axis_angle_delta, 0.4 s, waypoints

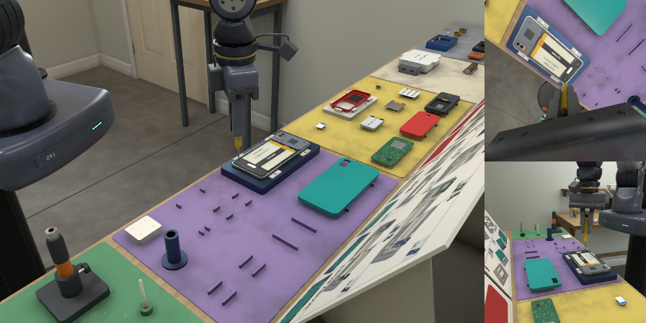R 455 130 100, 0 0 -100, 60 -80 0, 11. Base. Camera 713 -456 449, -33 77 -55, 92 38 -1

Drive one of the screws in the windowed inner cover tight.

position: 0.2 -0.1 0.1; rotation: 0.00 0.00 1.00 51.3; gripper: 0.0
base: 0.0 0.0 0.0
